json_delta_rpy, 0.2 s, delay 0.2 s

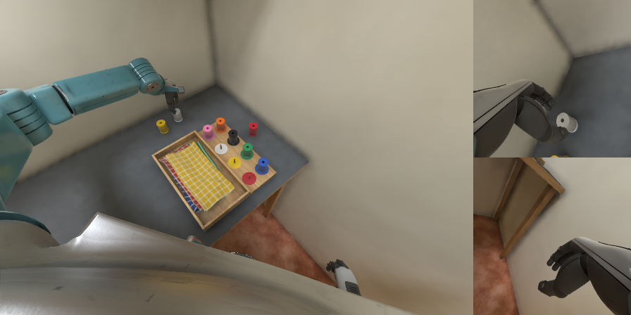R 201 -268 663, 10 0 -100, 100 0 10, 34, tips 15 22 125, 21 71 125, 4 71 126. L 597 402 860, 0 0 -100, -93 -37 0, 49, tips 15 -15 125, 21 -79 126, 4 -79 126. Base. Camera 128 19 1366, 51 15 -85, 27 -96 0

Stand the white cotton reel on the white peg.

{}
